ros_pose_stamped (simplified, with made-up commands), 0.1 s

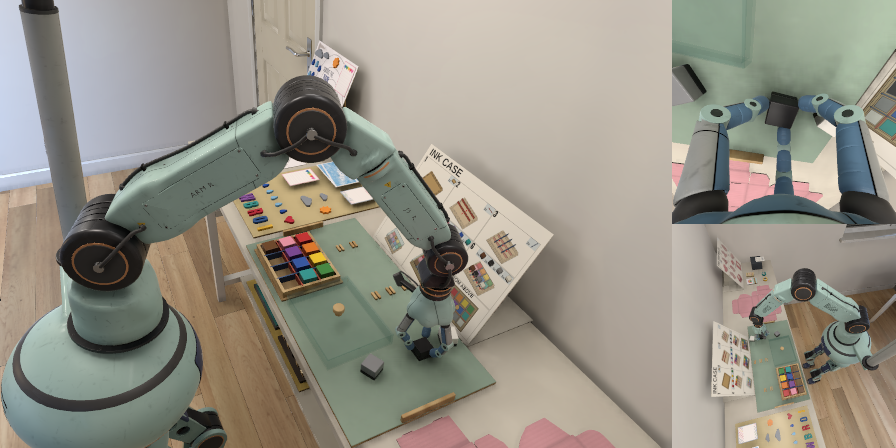R 507 -187 39, 1 1 -100, 96 -27 1, 39, tips 0 -28 147, 24 14 147, -24 14 147. Base. Camera 12 -705 836, 38 71 -59, 90 -44 4
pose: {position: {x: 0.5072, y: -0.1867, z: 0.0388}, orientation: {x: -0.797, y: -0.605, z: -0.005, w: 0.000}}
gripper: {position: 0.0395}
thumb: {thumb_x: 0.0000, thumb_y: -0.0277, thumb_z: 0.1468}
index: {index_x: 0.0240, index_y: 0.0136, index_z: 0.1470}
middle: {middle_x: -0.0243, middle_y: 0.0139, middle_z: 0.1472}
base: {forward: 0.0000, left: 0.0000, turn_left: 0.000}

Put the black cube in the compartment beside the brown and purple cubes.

pose: {position: {x: 0.5055, y: -0.1840, z: 0.0488}, orientation: {x: -0.797, y: -0.604, z: -0.005, w: 0.000}}
gripper: {position: 0.0231}
thumb: {thumb_x: 0.0000, thumb_y: -0.0207, thumb_z: 0.1438}
index: {index_x: 0.0140, index_y: 0.0086, index_z: 0.1420}
middle: {middle_x: -0.0143, middle_y: 0.0079, middle_z: 0.1422}
base: {forward: -0.0002, left: -0.0001, turn_left: 0.000}
